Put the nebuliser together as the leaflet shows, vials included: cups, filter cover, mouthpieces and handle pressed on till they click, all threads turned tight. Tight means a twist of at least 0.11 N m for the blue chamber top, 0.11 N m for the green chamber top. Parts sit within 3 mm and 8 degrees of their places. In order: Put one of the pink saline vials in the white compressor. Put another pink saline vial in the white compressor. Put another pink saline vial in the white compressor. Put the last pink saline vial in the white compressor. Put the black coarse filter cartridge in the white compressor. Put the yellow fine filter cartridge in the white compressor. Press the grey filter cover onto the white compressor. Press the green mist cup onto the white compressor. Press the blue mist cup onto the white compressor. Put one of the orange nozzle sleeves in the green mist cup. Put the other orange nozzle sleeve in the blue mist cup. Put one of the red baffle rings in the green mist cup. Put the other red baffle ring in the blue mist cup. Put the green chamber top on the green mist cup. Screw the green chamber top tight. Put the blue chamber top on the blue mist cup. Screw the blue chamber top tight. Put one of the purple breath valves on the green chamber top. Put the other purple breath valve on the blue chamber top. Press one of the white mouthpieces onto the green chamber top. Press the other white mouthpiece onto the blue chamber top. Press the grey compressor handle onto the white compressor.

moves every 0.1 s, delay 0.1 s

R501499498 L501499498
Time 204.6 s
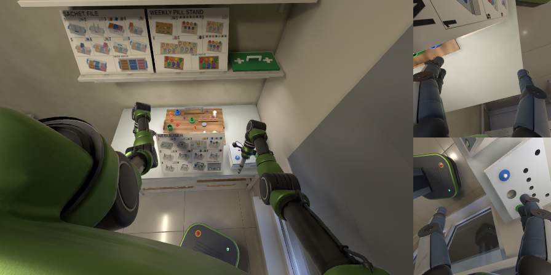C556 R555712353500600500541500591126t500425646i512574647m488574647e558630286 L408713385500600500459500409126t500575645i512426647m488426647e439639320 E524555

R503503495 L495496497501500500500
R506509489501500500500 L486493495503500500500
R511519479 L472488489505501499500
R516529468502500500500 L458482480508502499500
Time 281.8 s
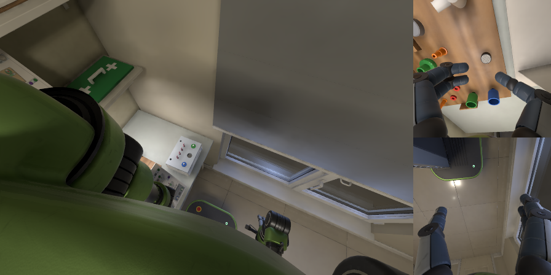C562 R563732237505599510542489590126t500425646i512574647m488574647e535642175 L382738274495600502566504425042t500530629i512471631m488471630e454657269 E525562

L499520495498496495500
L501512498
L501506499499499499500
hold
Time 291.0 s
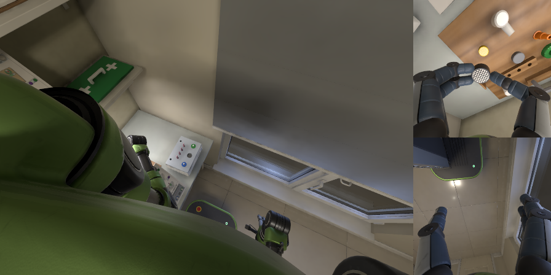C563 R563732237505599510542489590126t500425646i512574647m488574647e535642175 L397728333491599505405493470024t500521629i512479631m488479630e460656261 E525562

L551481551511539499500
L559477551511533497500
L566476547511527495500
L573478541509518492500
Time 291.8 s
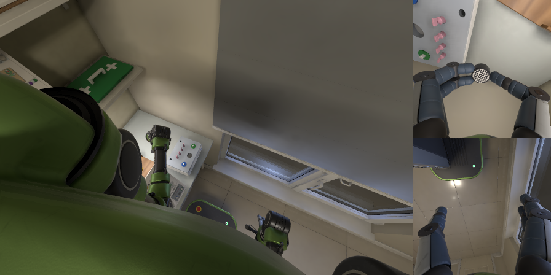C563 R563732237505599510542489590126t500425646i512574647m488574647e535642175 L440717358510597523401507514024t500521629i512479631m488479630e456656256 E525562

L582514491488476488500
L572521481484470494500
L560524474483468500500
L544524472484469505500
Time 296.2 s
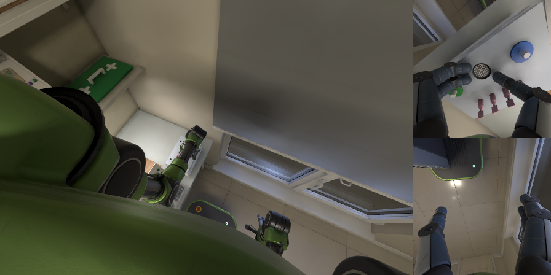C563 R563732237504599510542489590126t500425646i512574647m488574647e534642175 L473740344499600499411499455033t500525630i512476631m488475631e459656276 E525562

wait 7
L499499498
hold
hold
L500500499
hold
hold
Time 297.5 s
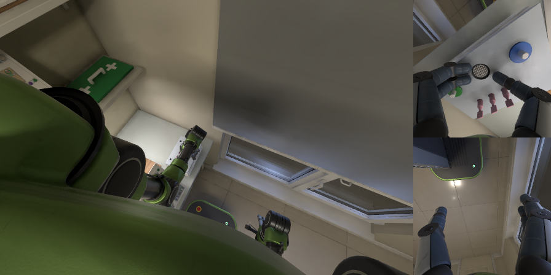C563 R563732237504599510542489590126t500425646i512574647m488574647e534642175 L473740343499600499411499454033t500525630i512476631m488475631e459656276 E525562

L500491500502501499500
L500481499504502498500t500504500i500496500m500496500
L499468499507505497500t500505500i500495500
L496460499509506496500
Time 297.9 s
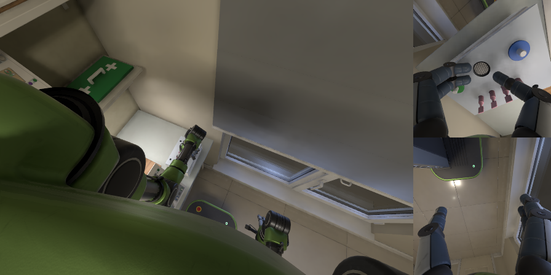C563 R563732237504599510542489590126t500425646i512574647m488574647e534642175 L473735343501600503410502456038t500528630i512473631m488473631e457657272 E525562

L486459503509505497500
L473463508
L454472514503497501500
L437482518499490502500
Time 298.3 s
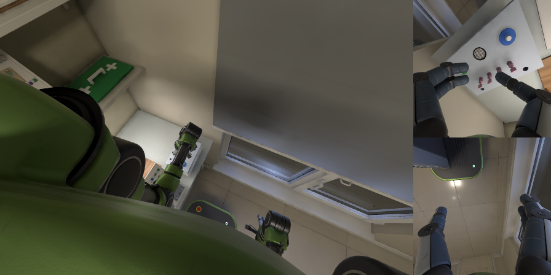C562 R563732238504599510542489590126t500425646i512574647m488574647e534642175 L466723346504599510409508460042t500530630i512471631m488471631e455657266 E525562

L424494517497483502500
L418504512495478502500
L415512504493474501500
L415516495492472501500
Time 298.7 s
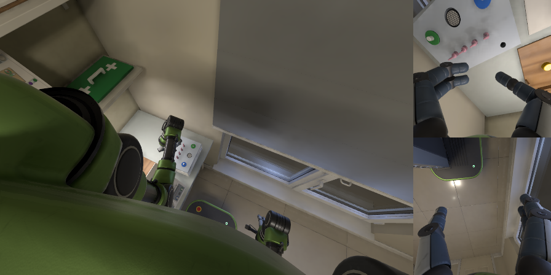C563 R563732237504599510542489590126t500425646i512574647m488574647e534642175 L441723350501600506419505441042t500530630i512471631m488471631e455657271 E525562

L416519484493472501500
L418520475495473501500
L422520465498476501500
L427519458499478501500
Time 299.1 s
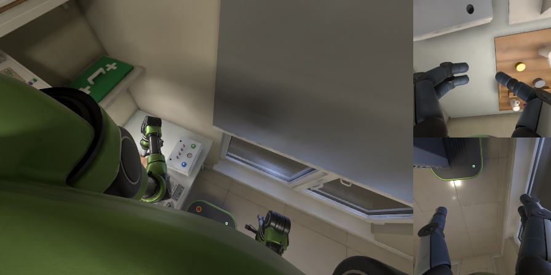C563 R563732237504599510542489590126t500425646i512574647m488574647e535642175 L415729344501600500440501420042t500530630i512471631m488471631e452656278 E525562

L436519455500483501500
L445519456500487501500
L459523463
L471526471
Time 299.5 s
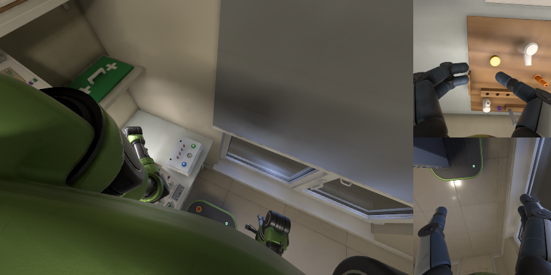C563 R563732237505599510542489590126t500425646i512574647m488574647e535642175 L396735331501600501453501412042t500530630i512471631m488471631e450656277 E525562

L484525482
L492521491
L497514496
hold
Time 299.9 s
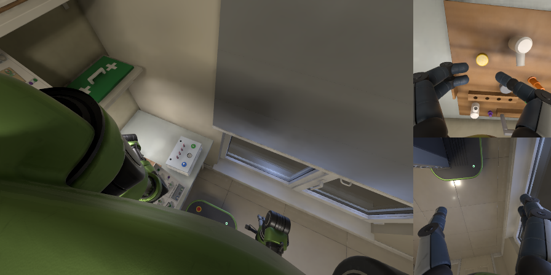C563 R563732237505599510542489590126t500425646i512574647m488574647e535642175 L392743327501600500454501411042t500530630i512471631m488471631e448656278 E525562

L500503499500499500500
hold
hold
hold
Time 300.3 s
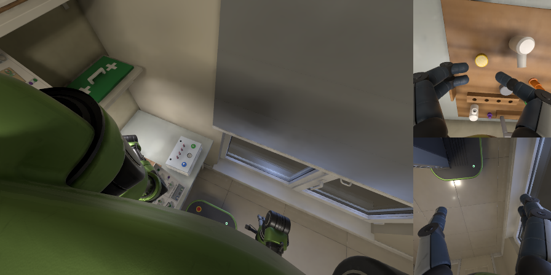C563 R563732237505599510542489590126t500425646i512574647m488574647e535642175 L391744327501600500455501411042t500530630i512471631m488471631e448656279 E525562

L501506499
L501513500
L501521500
L501525500500500501500
L501526500
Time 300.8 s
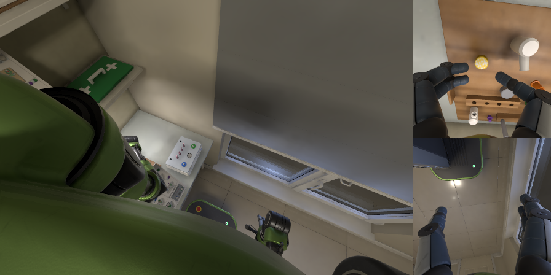C563 R563732237505599510542489590126t500425646i512574647m488574647e535642175 L391748327501600500455501411042t500530630i512471631m488471631e446655281 E525562

L501526499
L501522499
L501517499
L500510499
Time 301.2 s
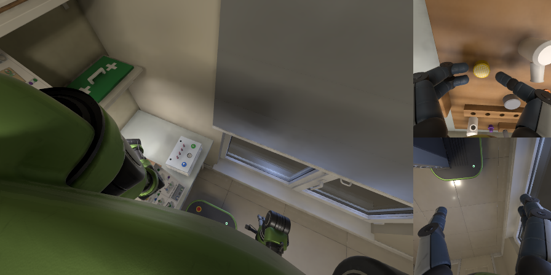C563 R563732237505599510542489590126t500425646i512574647m488574647e535642175 L392756327500600500455500411042t500530630i512471631m488471631e443655284 E525562

hold
hold
L501500499t500495500i500504500m500504500
Lt500488500i500512500m500512500
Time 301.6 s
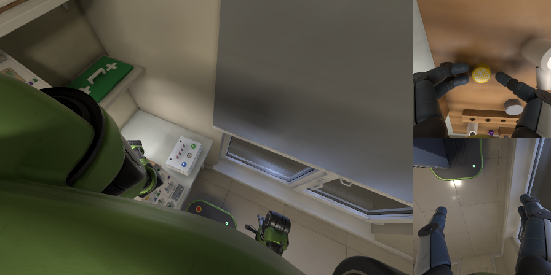C563 R563732237505599510542489590126t500425646i512574647m488574647e535642175 L392758327500600500455500411042t500530630i512471631m488471631e443654285 E525562

Lt500498499i500502499m500502499
Lt500498500i500502500m500502500
Lt500497500i500503500m500502500
Lt500495499i500504500m500503500
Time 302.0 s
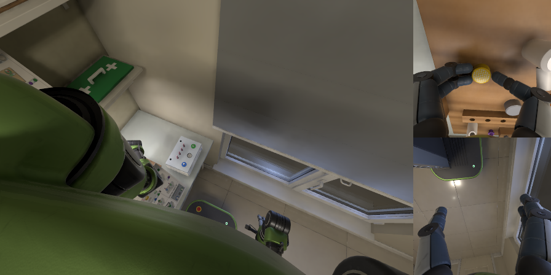C563 R563732237505599510542489590126t500425646i512574647m488574647e535642175 L392758327500600500455500411031t500525629i512476631m488477630e443654285 E525562

Lt500497500i500503500
Lm500501500
Lt500498499i500502499m500502499
hold
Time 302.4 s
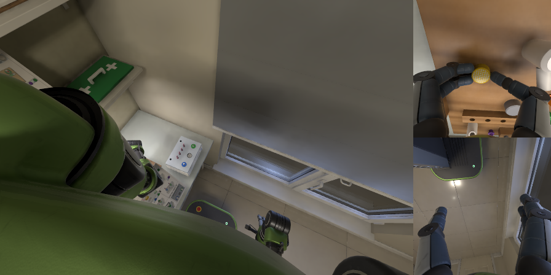C563 R563732237505599510542489590126t500425646i512574647m488574647e535642175 L392758327500600500455500411026t500522630i512479631m488479631e443654285 E525562

Lt500497498m500503499
Lt500497499
hold
hold
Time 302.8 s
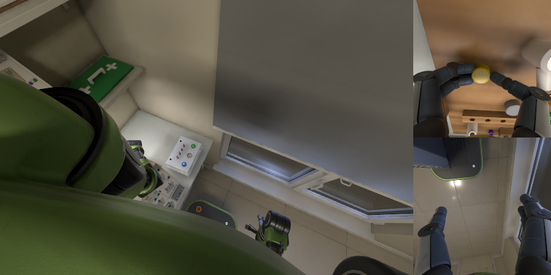C563 R563732237505599510542489590126t500425646i512574647m488574647e535642175 L392758327500600500455500411024t500521629i512479630m488479630e443654285 E525562

L500491500
L501482501
L507470507
L515462515
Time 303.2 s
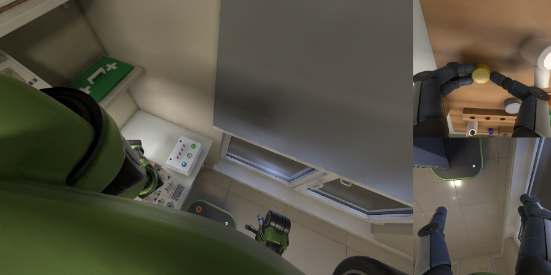C563 R563732237505599510542489590126t500425646i512574647m488574647e535642175 L392755327500600500455500411024t500521629i512479630m488479630e445655283 E525562

L530459527499503500500
L543460537500507500500
L556462542500512499500
L563463542500517499500
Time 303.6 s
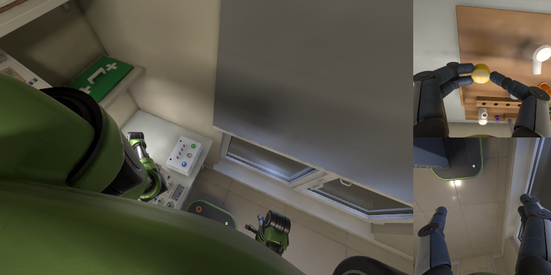C563 R563732237505599510542489590126t500425646i512574647m488574647e535642175 L401742336499600500451500413024t500521629i512479630m488479630e449656280 E525562

L568463538500519499500
L571463531501521499500
L574463523503524499500
L575463515507526500500
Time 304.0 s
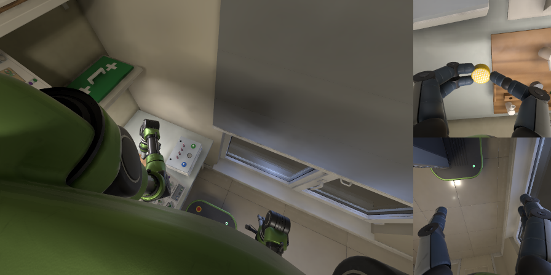C563 R563732237505599510542489590126t500425646i512574647m488574647e535642175 L423731348499600500434500425024t500521629i512479630m488479630e454656278 E525562

L571465507509526500500
L566468501510524499500
L558476496508521498500
L553484493506518498500
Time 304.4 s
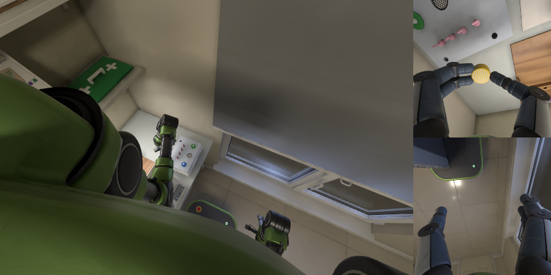C563 R563732237505599510542489590126t500425646i512574647m488574647e534642175 L445720351500600509416505446024t500521629i512479630m488479630e455657268 E525562

L554498489503515498500
L556510486501512497500
L552521484
L544527485498503498500
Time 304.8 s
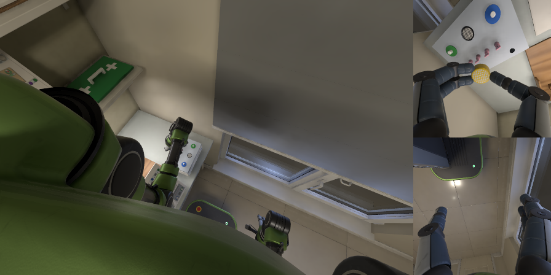C563 R563732237505599510542489590126t500425646i512574647m488574647e535642175 L463719347503599513408508461024t500521629i512479630m488479630e454657264 E525562

L531530488496500499500
L519530493494498500500
L509529497493497501500
L503527499493496502500
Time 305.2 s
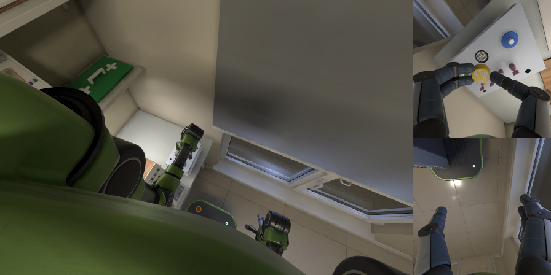C562 R563732237504599510542489590126t500425646i512574647m488574647e534642175 L472729344504600508408507460024t500521629i512479630m488479630e455657268 E525562

L501522500494496502500
L500516500494496502500
L500509500
L500505499
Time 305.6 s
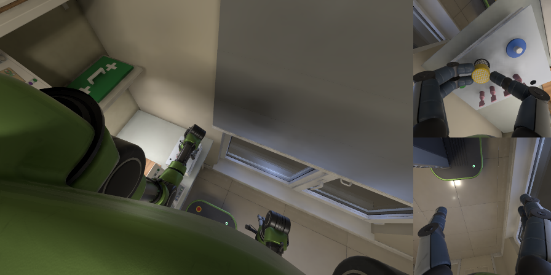C563 R563732237504599510542489590126t500425646i512574647m488574647e534642175 L473736343501600501410502456024t500521629i512479630m488479630e458657274 E525562

hold
hold
hold
hold
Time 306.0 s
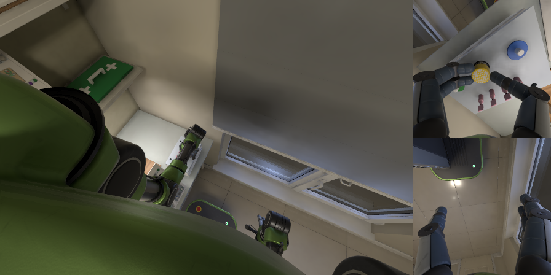C563 R563732237504599510542489590126t500425646i512574647m488574647e534642175 L473737343501600500410501455024t500521629i512479630m488479630e458657274 E525562

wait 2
L500500500499500501500
L500502500499500502500
L500504500499500502500
L499505500
L499506500
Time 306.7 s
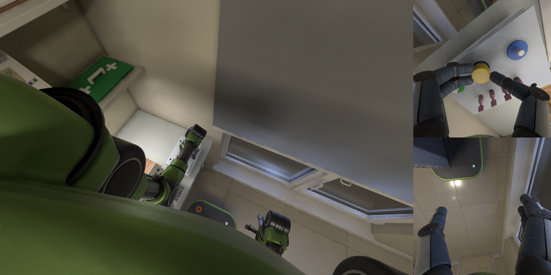C563 R563732237504599510542489590126t500425646i512574647m488574647e534642175 L473737343499600499410499455024t500521629i512479630m488479630e458656275 E525562

L499505500
L500504500
L500503500
L500503499
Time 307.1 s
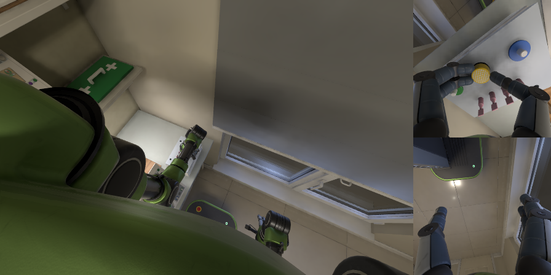C563 R563732237504599510542489590126t500425646i512574647m488574647e534642175 L473739344499600499410499455024t500521629i512479630m488479630e459656276 E525562

hold
hold
hold
hold
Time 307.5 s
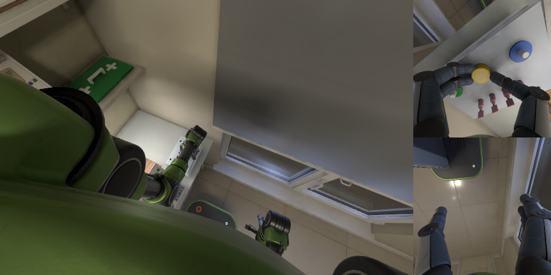C563 R563732237504599510542489590126t500425646i512574647m488574647e534642175 L473740344499600499410499455024t500521629i512479630m488479630e459656276 E525562

L500499500t500499500i500501500m500501500
L500498500t500499500i500501500m500501500
Lt500502500i500498500m500498500
Lt500503500i500497500m500497500
Lt500503500i500496500m500496500
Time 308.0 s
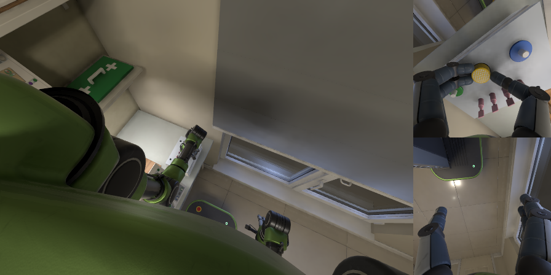C563 R563732237504599510542489590126t500425646i512574647m488574647e534642175 L473739344499600499410499455027t500522629i512478631m488478631e459656276 E525562

Lt500503500m500498500
Li500499500
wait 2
L499491499502501499500
L499482499504503498500t500504500i500496500m500496500
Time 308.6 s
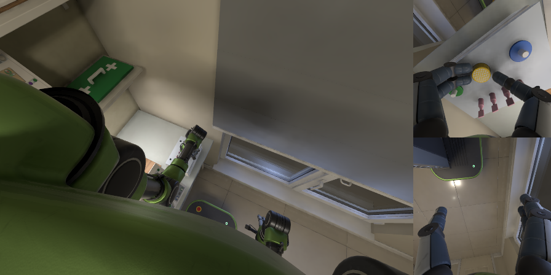C563 R563732237504599510542489590126t500425646i512574647m488574647e534642175 L473739344499600499410499455033t500525630i512476631m488476631e459656276 E525562

L498469498508505497500t500508500i500493500m500493500
L495460499510506496500t500507500i500493500m500493500
L485459501509505497500
L471463505505504499500
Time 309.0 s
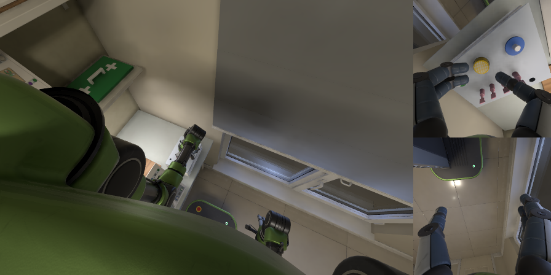C563 R563732237504599510542489590126t500425646i512574647m488574647e534642175 L472730344503600507408505460045t500532630i512470631m488469631e455657267 E525562

L452473509499500502500
L435483511495497504500
L423494511491494504500
L417502508490494504500
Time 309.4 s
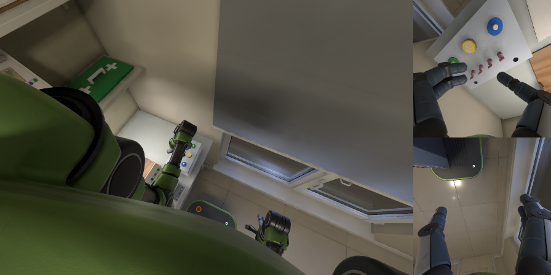C562 R563732237504599510542489590126t500425646i512574647m488574647e534642175 L457721347502600507408504460048t500533630i512468631m488468631e455657267 E525562

L414508502493495503500
L413511497496496502500
L413513490498495501500
L414514486500492501500
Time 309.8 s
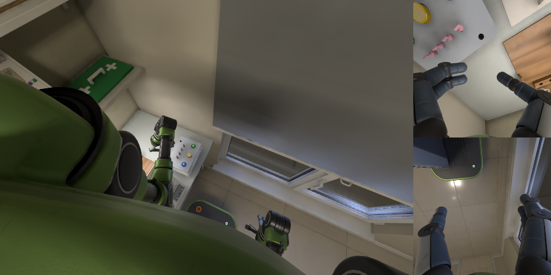C563 R563732237504599510542489590126t500425646i512574647m488574647e534642175 L429724348500600499411499455048t500533630i512468631m488468631e455657271 E525562

L416514480500487501500
L417514475501483501500
L419514470501481501500
L420514465501479501500
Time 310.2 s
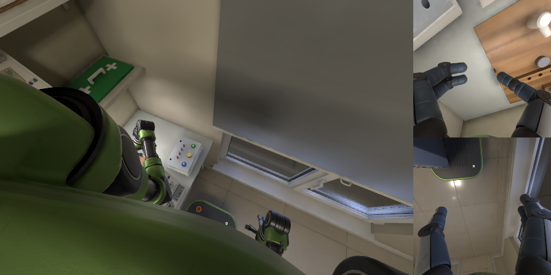C563 R563732237504599510542489590126t500425646i512574647m488574647e535642175 L402728342501600499418500443048t500533630i512468631m488468631e451656276 E525562

L423514460500479501500
L427513457500480501500
L434513456500483501500
L442514458500487501500
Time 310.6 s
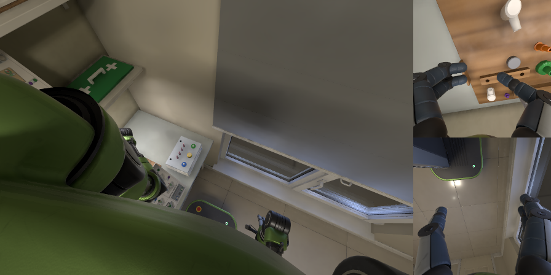C563 R563732237504599510542489590126t500425646i512574647m488574647e535642175 L378733330501600500433500426048t500533630i512468631m488468631e444655281 E525562

L456519465500492501500
L469524474
L482524485500498501500
L492520492
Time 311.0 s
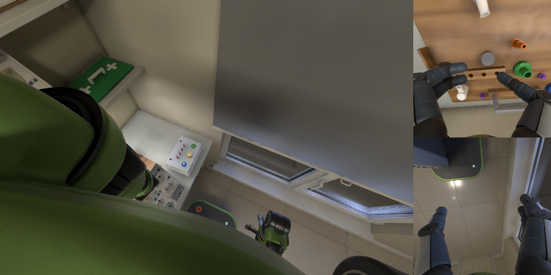C563 R563732237505599510542489590126t500425646i512574647m488574647e535642175 L364739319501600500440501420048t500533630i512468631m488468631e437654283 E525562

L497513497
hold
hold
hold
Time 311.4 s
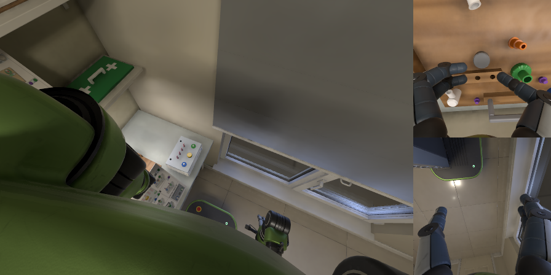C563 R563732237505599510542489590126t500425646i512574647m488574647e535642175 L362743318500600500440500420048t500533630i512468631m488468631e435653284 E525562

L501500499
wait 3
L501499500
hold
L502499500
hold
hold
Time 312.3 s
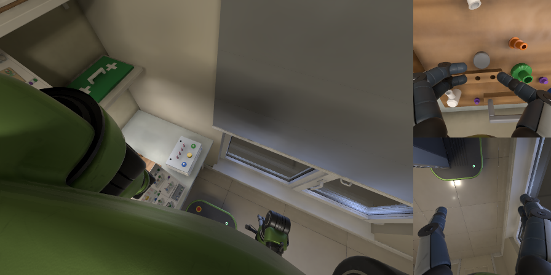C563 R563732237505599510542489590126t500425646i512574647m488574647e535642175 L363744318500600500440500420048t500533630i512468631m488468631e436653284 E525562

hold
L501506499
L501513500
L501521500
L501525500
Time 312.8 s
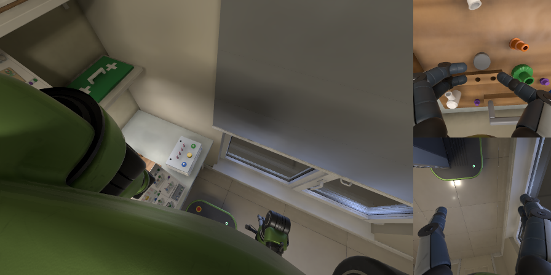C563 R563732237505599510542489590126t500425646i512574647m488574647e535642175 L363746318500600500440500420048t500533630i512468631m488468631e434653285 E525562

L501527499
L500526499
L501522499
L500517500500499500500
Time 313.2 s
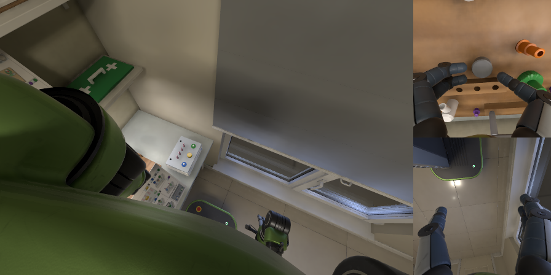C563 R563732237505599510542489590126t500425646i512574647m488574647e535642175 L363755318500600500440500420048t500533630i512468631m488468631e429650289 E525562

L501511500
hold
L501501499
Lt500496500i500504500m500504500
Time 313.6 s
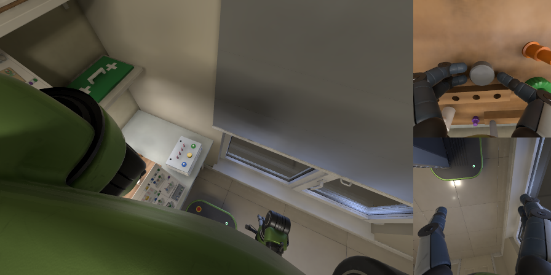C563 R563732237505599510542489590126t500425646i512574647m488574647e535642175 L363759318500600500441500420048t500533630i512468631m488468631e426649291 E525562

Lt500492500i500507500m500507500
Lt500497499i500502499m500502499
Lt500497500i500503500m500503500
Lt500495500i500505500m500505500
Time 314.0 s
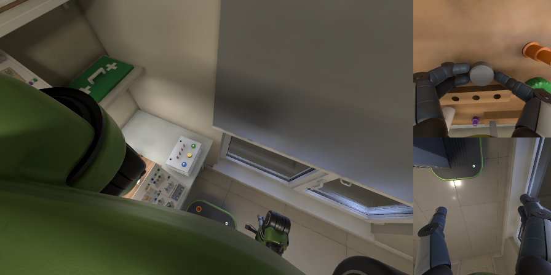C563 R563732237505599510542489590126t500425646i512574647m488574647e535642175 L363759318500600500441500419038t500528629i512473630m488472631e426649291 E525562

Lt500495500i500505500m500505500
Lt500500501i500505500m500501500
Lt500498499i500501499m500501499
Lt500496498i500502499m500502499
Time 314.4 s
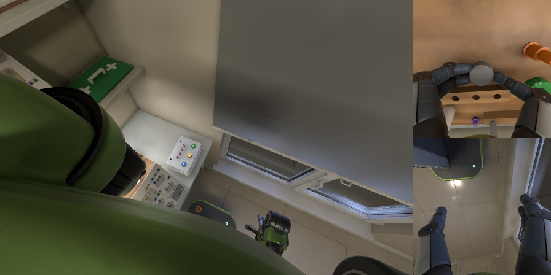C563 R563732237505599510542489590126t500425646i512574647m488574647e535642175 L363759318500600500441500419035t500526630i512475631m488474631e426649291 E525562

Li500501499
Li500502499m500503499
hold
Li500503499
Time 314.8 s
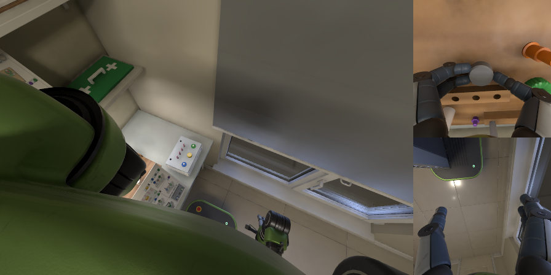C563 R563732237505599510542489590126t500425646i512574647m488574647e535642175 L363759318500600500441500420034t500525629i512475631m488474631e426649291 E525562

hold
hold
L501492500
L501485501500501500500
L506475506500504499500
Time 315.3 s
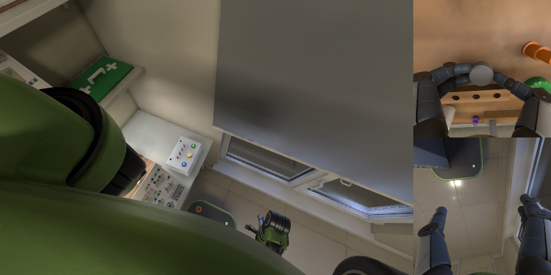C563 R563732237505599510542489590126t500425646i512574647m488574647e535642175 L363757318500600500441500420034t500525629i512475631m488474631e428650290 E525562

L514470513501508499500m500504499
L530469525500515498500
L546472535499521497500
L560474542496523496500
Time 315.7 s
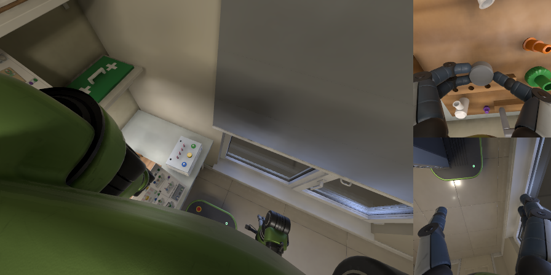C563 R563732237505599510542489590126t500425646i512574647m488574647e535642175 L370748325502600500430501428033t500525629i512475631m488475631e438654285 E525562

L569474543493523496500
L574472539491521497500
L577469533491520498500
L578465528493520500500
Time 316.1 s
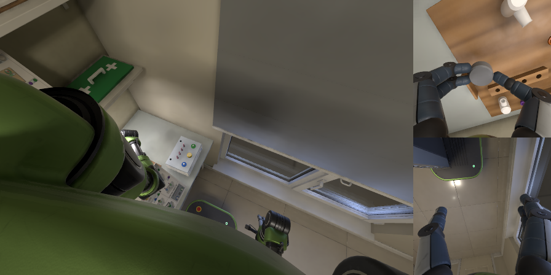C563 R563732237505599510542489590126t500425646i512574647m488574647e535642175 L392739338503599490415498447033t500525629i512475631m488475631e447655282 E525562

L579462523495521500500
L579462520500525501500
L580463518505528500500
L582470517510528498500
